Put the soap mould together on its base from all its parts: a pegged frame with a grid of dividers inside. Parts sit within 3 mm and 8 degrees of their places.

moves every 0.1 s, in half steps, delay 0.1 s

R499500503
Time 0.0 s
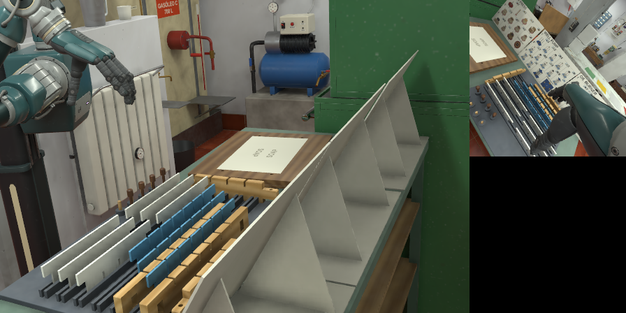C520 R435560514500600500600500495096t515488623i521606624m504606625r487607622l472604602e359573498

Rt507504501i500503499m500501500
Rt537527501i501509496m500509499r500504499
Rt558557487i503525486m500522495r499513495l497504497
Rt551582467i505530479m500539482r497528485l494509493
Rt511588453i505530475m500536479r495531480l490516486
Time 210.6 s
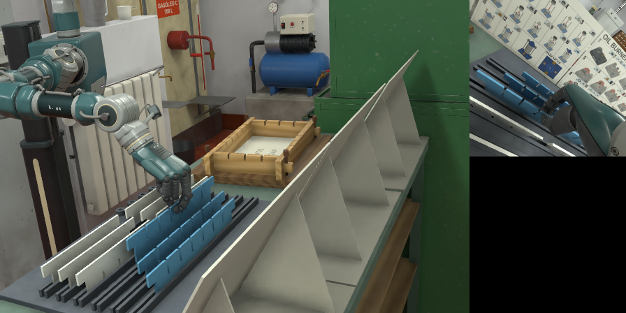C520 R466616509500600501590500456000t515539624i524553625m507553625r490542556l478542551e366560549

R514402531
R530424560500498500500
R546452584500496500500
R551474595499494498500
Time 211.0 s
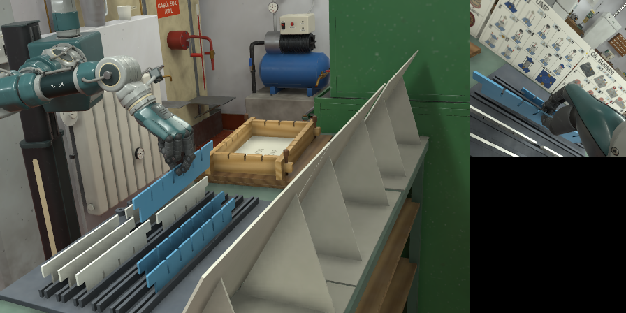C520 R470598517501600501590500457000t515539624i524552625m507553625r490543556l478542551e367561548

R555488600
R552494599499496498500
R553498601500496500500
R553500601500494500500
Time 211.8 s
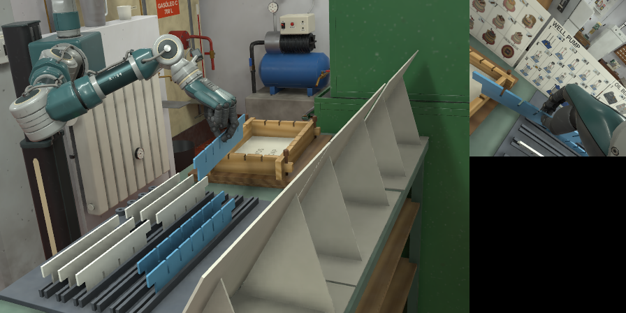C520 R492596557502600501593498464000t515539624i524552625m507553625r490543556l478542551e389573550

R553498601499496498500
R554500603499494498500
R554498603499494498500
R555498600499494498500
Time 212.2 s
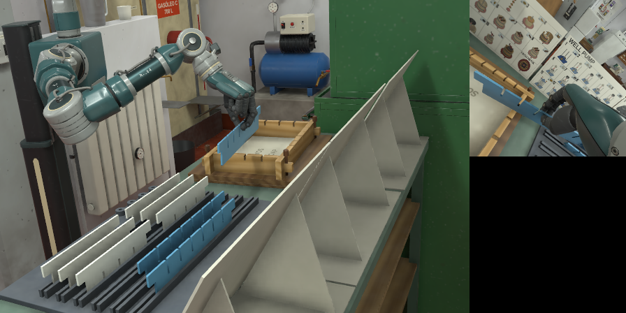C520 R503596577503600500594497467000t515539624i524553626m506553625r490543556l478542551e405578555

R553498601
R553500601499496498500
R553500601499494498500
R553502601e569498553
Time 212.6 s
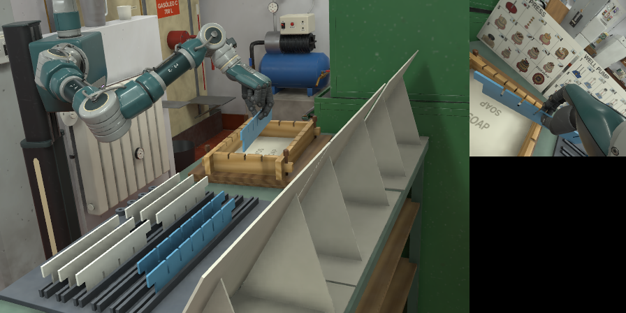C520 R513596595504600500595497470000t515539624i524553626m506553625r490543556l478542551e421581564

R552506599499496498500e566496557
R549514594499496498500e561504560
R538528574499496498500
R523534547
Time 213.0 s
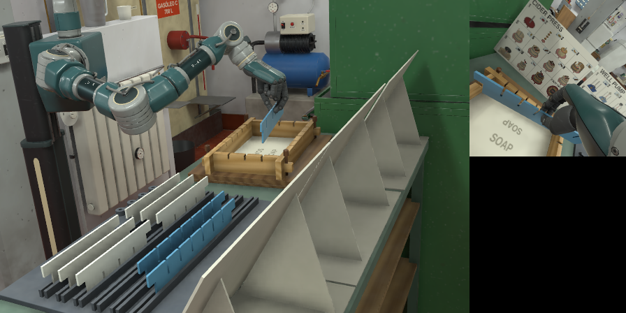C520 R525598617504600500596496473000t515539624i524553626m506553625r490543556l478542551e435581576

R509524520
R501508508
hold
hold
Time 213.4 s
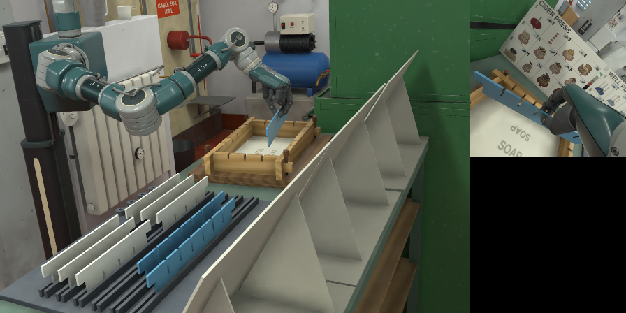C520 R527602621505600500596495474000t515539624i524553626m506553625r490543556l478542551e438584580

hold
R498506501501494496500
R498516501499492492500
R497526499499492492500
R499530503
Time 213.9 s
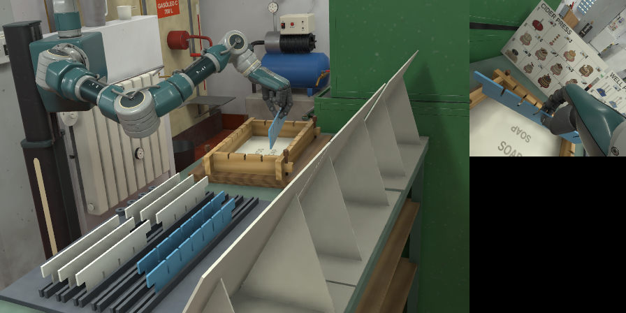C520 R528604621507600500597493477000t515539624i524553626m506553625r490543556l478542551e437585579

R499534503499500496500
R499534503499504498500
R497526503500508500500
R499514503500512500500
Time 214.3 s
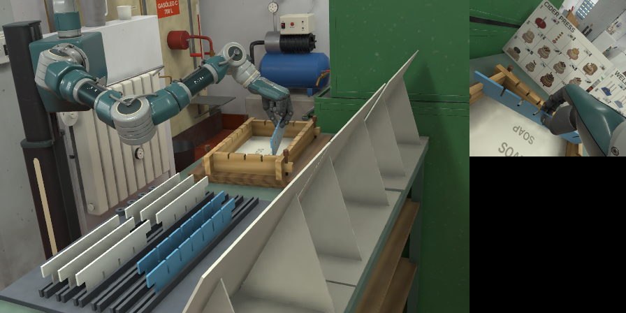C520 R528611621510599500597490477000t515539624i524553626m506553625r490543556l478542551e435589578

R497508503500514500500
R498508501500516500500
R499508503500516500500
R499508503498514501500
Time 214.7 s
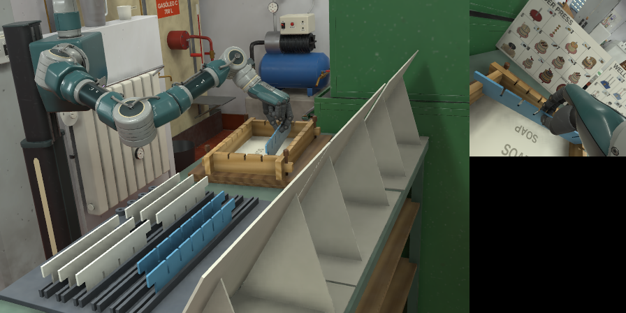C520 R528614621510600500594491468000t515539624i524553626m506553625r490543556l478542551e435590580

hold
hold
hold
R496498501499500498500
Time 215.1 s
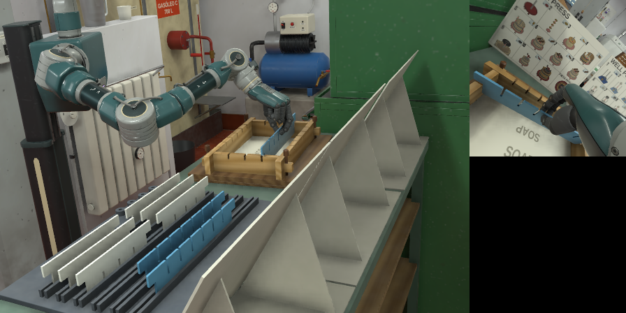C520 R528615621509600499592491463000t515539624i524553626m506553625r490543556l478542551e436591581

hold
R496502501499502498500
R497506503
R499510503
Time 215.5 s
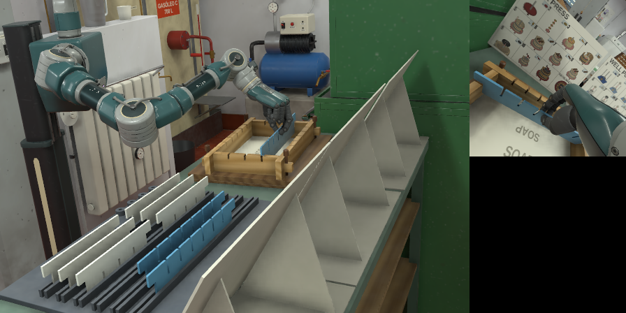C520 R527615621510599498592490462000t515539624i524553626m506553625r490543556l478542551e436591581

R499510503
R499510503
R497510503
R499510503t503512496i498493497
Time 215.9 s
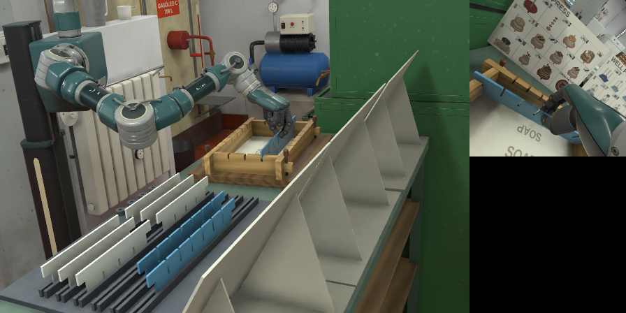C520 R527617621510599498592490462000t515539624i524553626m506553625r490543556l478542551e435592581

R499510503
R498508501
hold
hold
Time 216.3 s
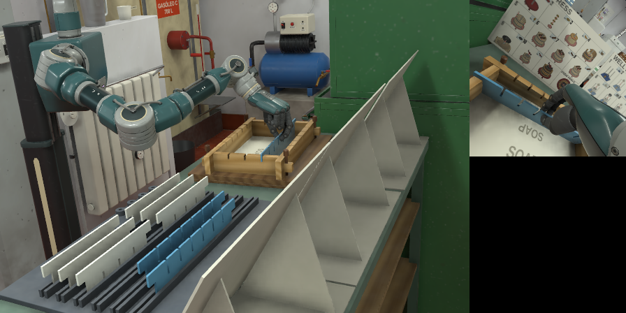C520 R527619621511599498592490462000t516539624i524552625m506553625r490543556l478542551e435593581

R499498503
hold
hold
hold
hold
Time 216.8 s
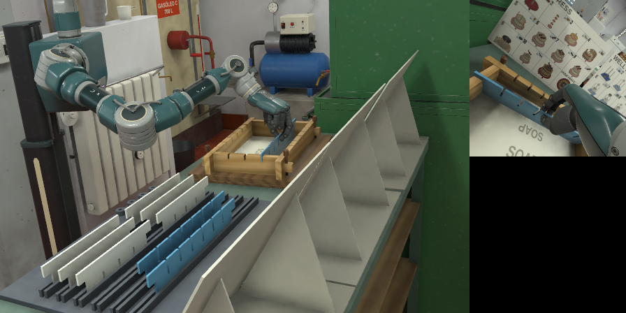C520 R527619621510599498592490462000t516539624i524552625m506553625r490543556l478542551e435593581

hold
Rt501508497i499496498m500496498
Rt500502500i500499500m500499500
Rt500499500i500501500m500501500
Rt500499500i500501500m500502500
Rt500498500i500502500m500502500
Rt500498500i500503500m500503500
Rt500497500i500503500m500503500
Ri500505500m500504500r500498502l500499502
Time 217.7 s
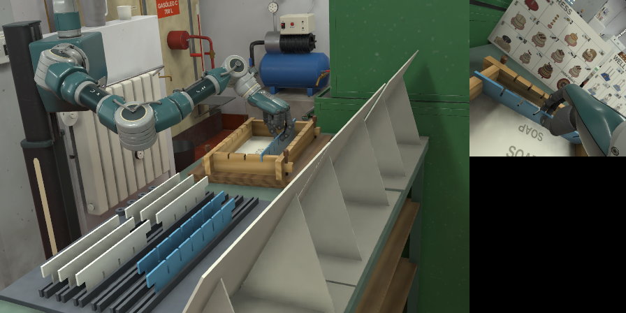C520 R527619621510599498592490462005t515536624i525555626m506556625r490543556l478542551e435593581

Rt500499500r500499504l500499503
Ri499503500r500498507l501498506
Rl500499504
Rr500500504l500500503
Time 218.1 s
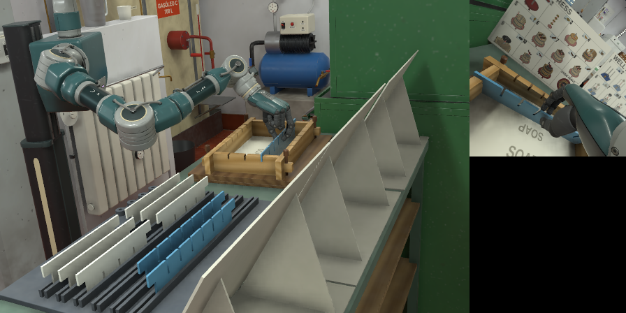C520 R527619621510599498592490462011t515534624i524560626m506560625r490542559l478541553e435593581

R498492501t500499500r500500502l500500502
R496468501r500500502
R493446492
R480436464r500499501l500500501
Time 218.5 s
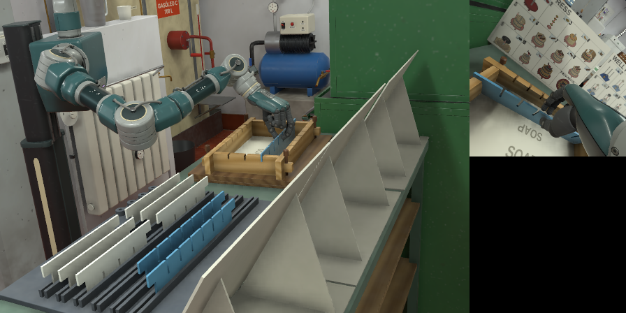C520 R527617621510599498592490462012t515533624i524560625m506560625r490541564l478540558e435593581

R467446435501500502500r500499501
R455464411r500499501
R451482404503502501500l501500501
R452494402501502502500l501499501e431486440
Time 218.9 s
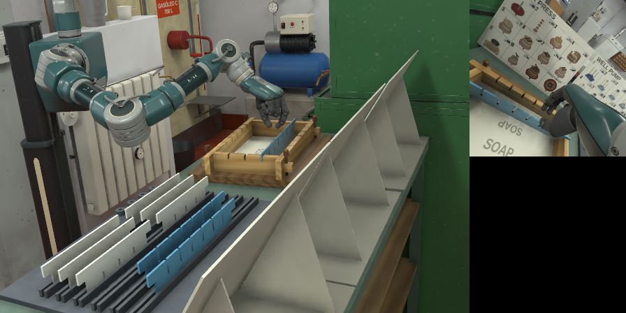C520 R522607609510599499592490462012t515533624i524560625m506560625r490540565l478540559e430588573

R453498404501502504500e430482445
R452500402
R452500402
R452498402501502502500
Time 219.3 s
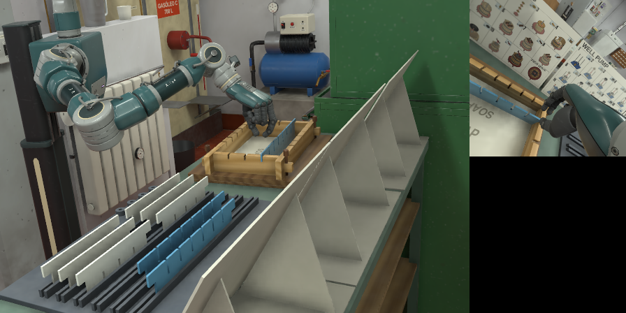C520 R513606588508600499592492460012t515533624i524560625m506560625r490540566l479539559e415585561

R450498403501502504500
R452498402
R452500402501500502500
R452498402501502502500
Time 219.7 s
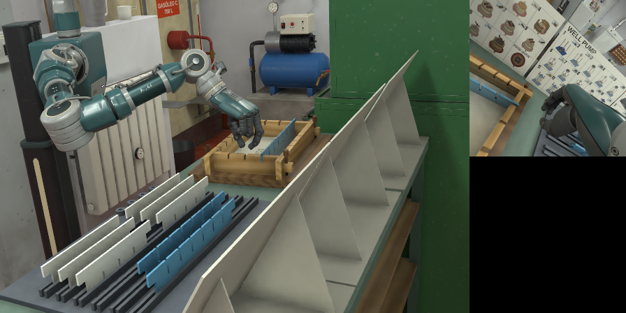C520 R503607568507600500591494460012t515533624i523560625m506560625r490540566l479539560e400581554

R450498403501502502500
R450498403501502502500
R452500402
R452498402501500504500
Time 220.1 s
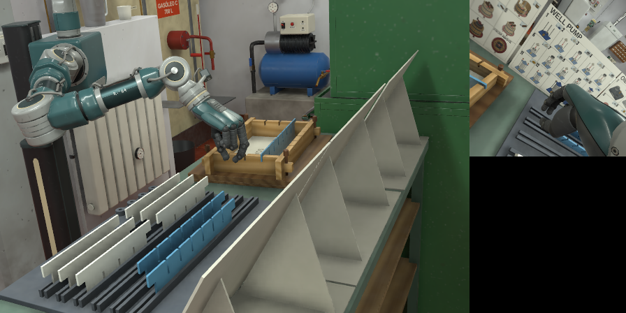C520 R494607547505600501591495458012t515533624i523560625m506560625r490540566l479539560e387576550

R452500402
R451498404501502502500
R451498404501502502500
R451500404501502502500
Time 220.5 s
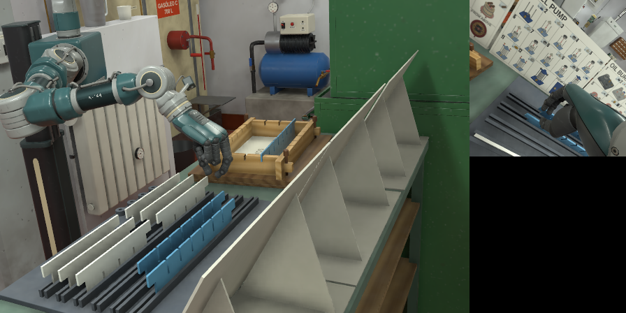C520 R484607526503600501591498458012t515533624i523560625m506560625r490540566l479539560e379571548

R453508404
R453518406501502502500
R458528419
R473540448
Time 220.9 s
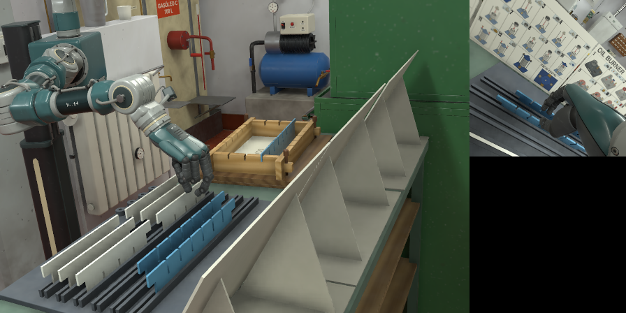C520 R475609506502600502590499457012t515533624i523560625m506560625r490540566l479539559e377569548

R486542475498500501500
R494526494
hold
R497498503
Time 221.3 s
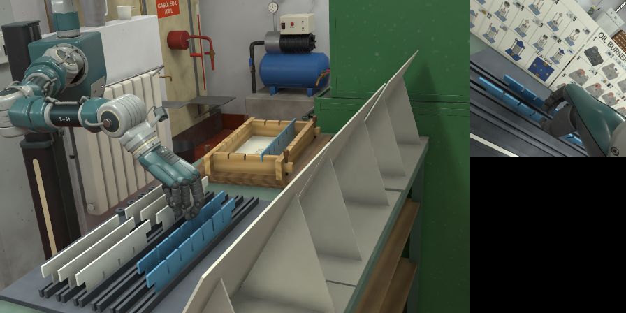C520 R471616498501600502590500456012t515533624i523560625m506560625r490540566l479539560e377570548

hold
R499502503
R499512504
R499524504498500501500
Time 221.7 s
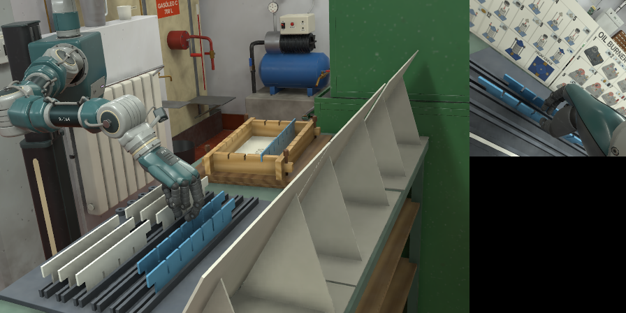C520 R471617498501600501590499456012t515533624i523560625m506560625r490540566l479539560e377570548

R499528504
R499524503
R497512503
hold
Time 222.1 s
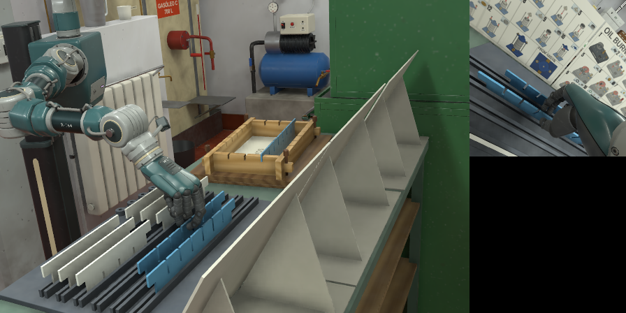C520 R472622498501600501590500456012t515533624i523560625m506560625r490540566l479539560e377571548

hold
Rt500503500i500496500m500496500
R499498503t500504500i500495500m500495500
Ri500494500m500495500
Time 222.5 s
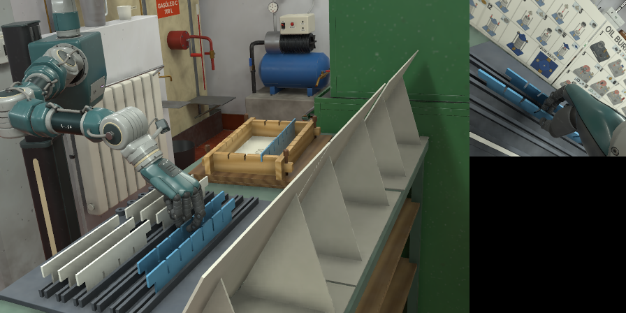C520 R471623498501600501590500456011t515533624i524560626m506559625r490540566l479539560e377571548

Rt500504500i500494500m500495500
Ri500494500m500495500
Rt500501500i500497499m500498499
Rt500505498i499497498m500498498l500500499
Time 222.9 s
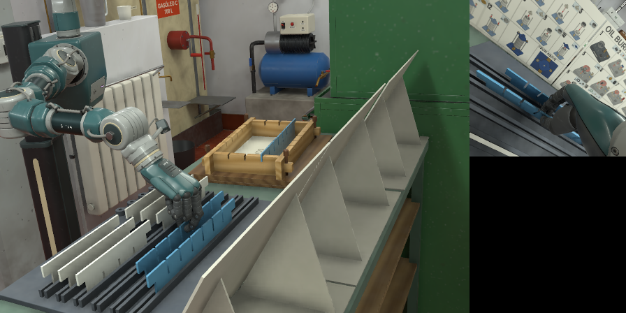C520 R471623498501600501590499456002t515537624i524553626m507554626r490540566l479539560e377571548

Rt501512496i499496497m499496497r500500497l500500498
Rt502515494i498494497m499495497l501500497
Rt502513495r500500497
Rm500494497r500500497l501501497
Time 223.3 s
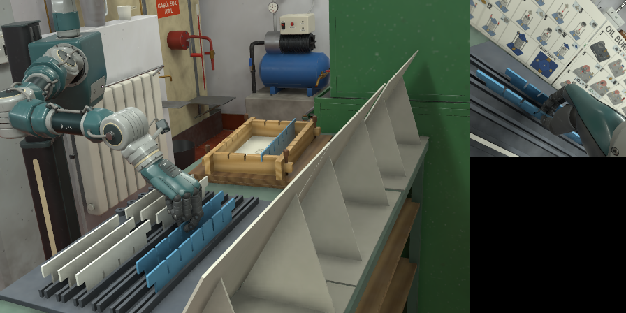C520 R471623498501600501590500456000t515538624i524553625m506553625r490540564l479539558e377571548

Rt501512496i498493497r500500497
Rr500500497l500500498
R499488503r500500497l500500498
R497464503
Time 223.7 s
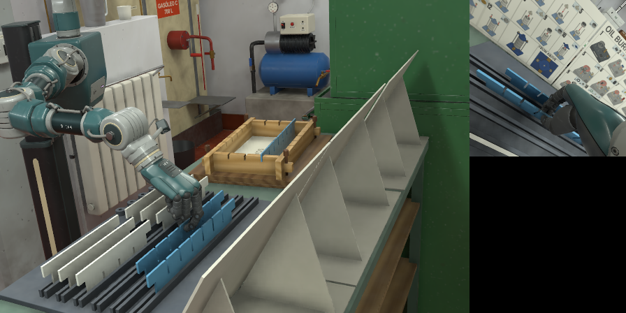C520 R471623498501600501590499456000t515538624i523553625m507553625r491540560l479540555e377571548

R497432505i499493498r500501498l500501498
R498404507
R502394518e516490497
R513408548500498500500r499501499l500501499e510490499
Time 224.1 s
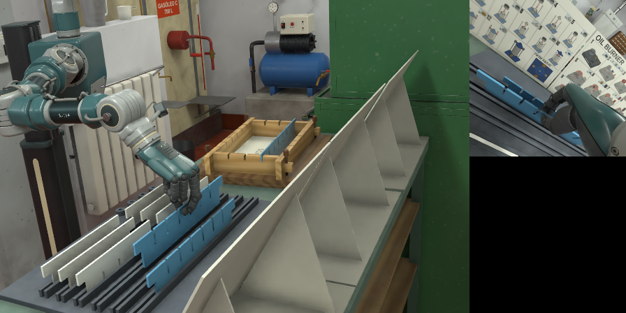C520 R471611498501600501590499456000t515538624i523553625m507553625r491540558l479540552e377569548

R525432578e504494501
R534460600500496500500e502498499
R539480609500496500500r500501499l500501499
R540492611499494498500
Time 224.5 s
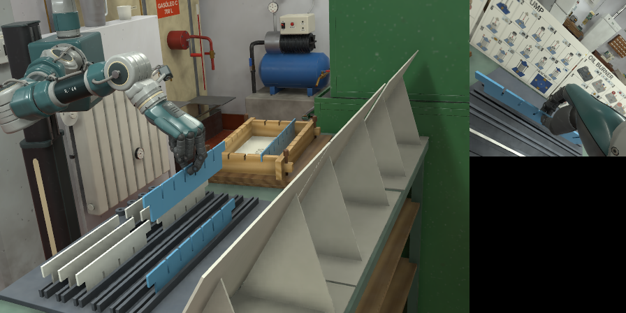C520 R476596511501600500591499458000t515538624i524553625m507553625r490541557l478541552e377567548

R538498612499494498500
R538500612
R538498614500496500500
R540498613500494500500
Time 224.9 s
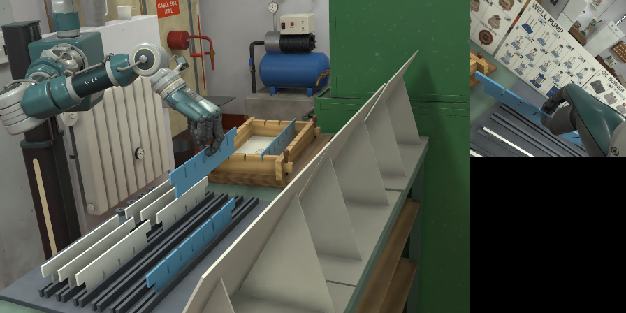C520 R484596534502600500592498461000t515538624i524553625m507553625r490542556l478542551e380569548

R540498613499494498500
R538498614
R538498614501496497500
R538498614502494499500
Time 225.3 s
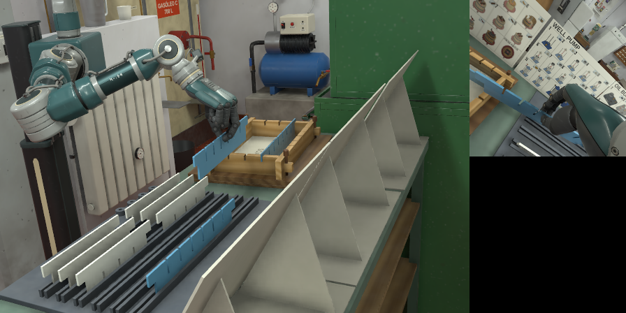C520 R492596557503600500593497464000t515538624i524553625m507553625r490542556l478542551e391574550

R538500612500494500500
R538498614499494498500
R538500614499494498500e574516533
R538498614e577510538
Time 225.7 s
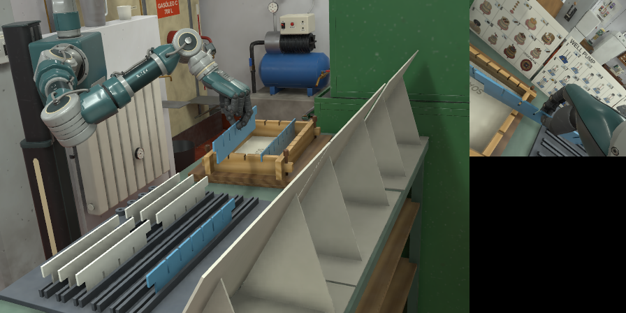C520 R500596580504600500595497468000t515538624i524553625m507553625r490542556l478542551e405580555

R538498612500496500500
R538500614499496498500
R540502611499494498500
R540508611499494498500
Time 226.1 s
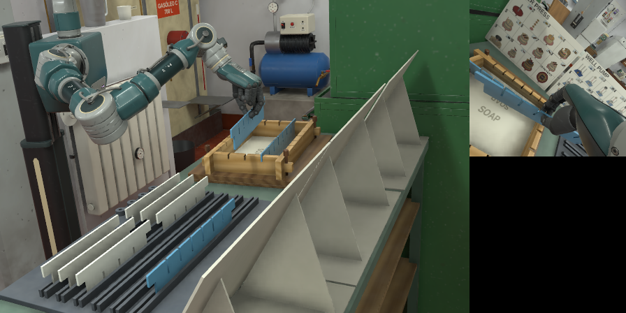C520 R508596603504600500596496471000t515538624i524553625m507553625r490542556l478542551e421582564

R535518602
R525530580499498498500t502513495r500501499
R514534550499498498500
R505522522
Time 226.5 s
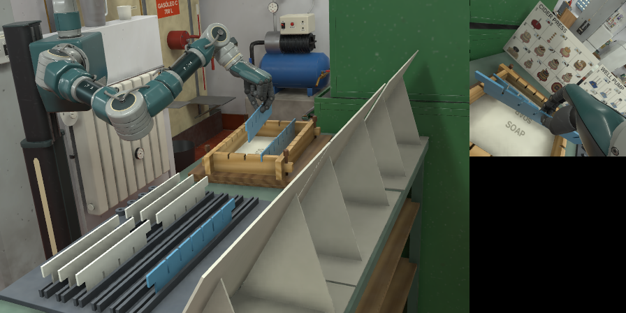C520 R516599623505600500596495474000t515538624i524553625m507553625r490542556l478542551e434585576

R500506506
hold
hold
R499508503502494499500
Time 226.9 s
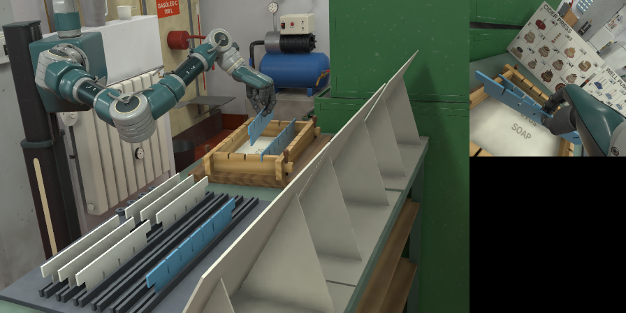C520 R516602625506600500597495474000t515539623i524553626m507553625r490543555l478542551e435587577

R499516503501490497500
R500528500501490497500
R500532500
R499536503e487512493
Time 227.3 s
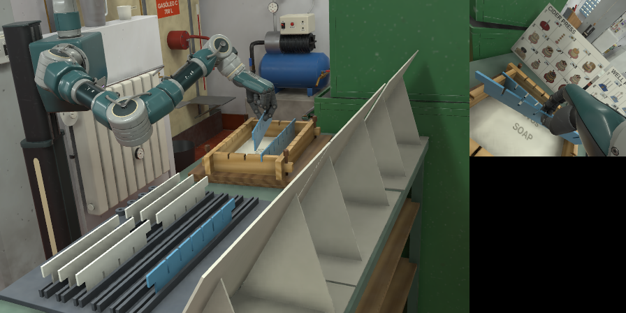C520 R517607625507600502598494480000t515539623i524553626m507553625r490543555l478542551e433589576

R497532503499504498500
R497522503499510498500
R499514503500514500500
R499508503500514500500
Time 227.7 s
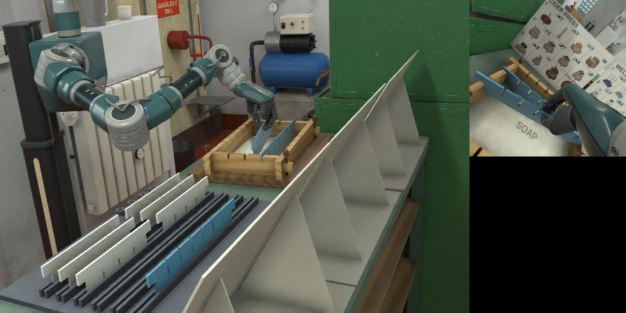C520 R517613626507600502597493476000t515539623i524553626m507553625r490543555l478542551e431591576

R499508503500514500500
R499508503500514500500
R499506503500514500500
R499504503
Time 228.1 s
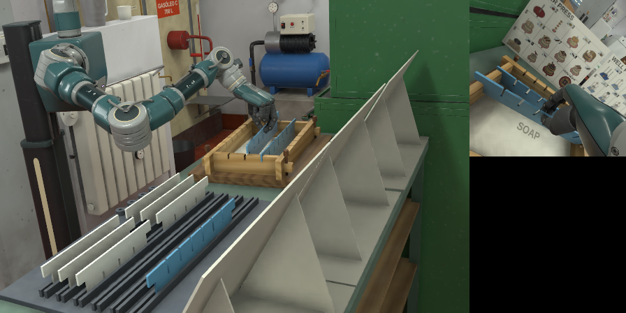C520 R517615626507600501594494466000t515539623i524553626m507553625r490543555l478542551e432592577

hold
hold
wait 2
R497498503
R496498501499502496500
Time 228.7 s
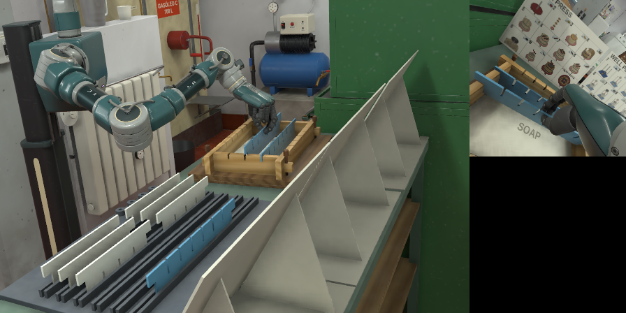C520 R517615626507600501593494464000t515539623i524553626m507553625r490543555l478542551e433593578

R496500501498502494500
R496504501496502495500
R496506501t503512496m499494498
R496508501
